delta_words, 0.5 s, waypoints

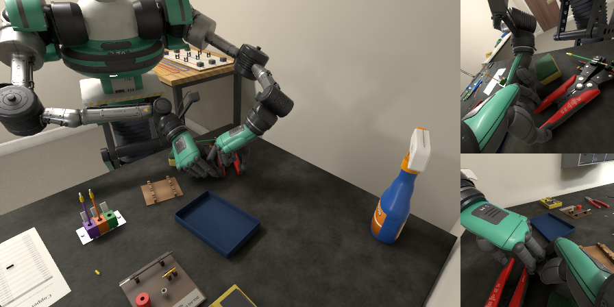R -40 444 594, 67 74 4, 5 1 -100, 0, tips 11 52 119, 16 55 126, 7 45 63, -10 43 56, -22 42 51. L -3 433 601, -3 100 -3, 100 4 8, 55, tips 18 -6 125, 23 -78 128, 4 -74 124, -10 -43 56, -22 -42 51. Base. Camera 457, 0 54 84, 100 0 0

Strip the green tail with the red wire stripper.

R left 20 up 20 away 5 ccw 2 tipleft 1 open 1t504480505i499505500m500500507r500498507l500499506 L left 4 down 5 tipaway 1 cw 1 tipright 1 close 55t502448484i499519494m501511496r500500499l501501501 B500500500
